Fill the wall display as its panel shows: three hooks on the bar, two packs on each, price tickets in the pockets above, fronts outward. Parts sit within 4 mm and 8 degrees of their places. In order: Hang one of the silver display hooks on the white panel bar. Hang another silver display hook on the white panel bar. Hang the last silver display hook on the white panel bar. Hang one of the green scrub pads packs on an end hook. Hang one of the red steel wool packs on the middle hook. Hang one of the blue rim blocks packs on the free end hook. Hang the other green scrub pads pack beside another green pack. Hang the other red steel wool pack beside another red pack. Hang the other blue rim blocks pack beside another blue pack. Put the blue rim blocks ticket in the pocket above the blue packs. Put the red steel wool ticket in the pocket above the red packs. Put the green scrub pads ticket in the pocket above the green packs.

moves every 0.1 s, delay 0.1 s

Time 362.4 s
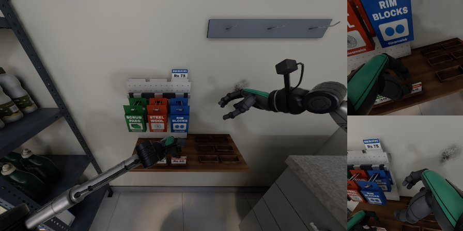C533 R544552345431569520514485598060t515510624i523585625m507584625r490540566l479539559e616566250 L505609341548587513506512401013t515468624i523439625m506439625r490460566l478461559e410586267 E500522

L500517500
L500510500
hold
hold
hold
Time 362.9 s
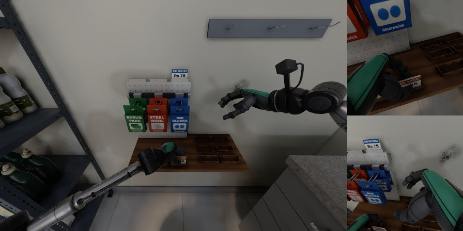C533 R544552345431569520514485598060t515510624i523585625m507584625r490540566l479539559e616566250 L505616341548587513505512401020t515470624i523436625m506436625r490460566l478461559e411588265 E500522

Lt500496500i500504500m500504500
hold
Lt500496500i500504500m500504500
Lt500497500i500504500m500504500
Lt500497500i500504500m500504500
Lt500497500i500505500m500504500
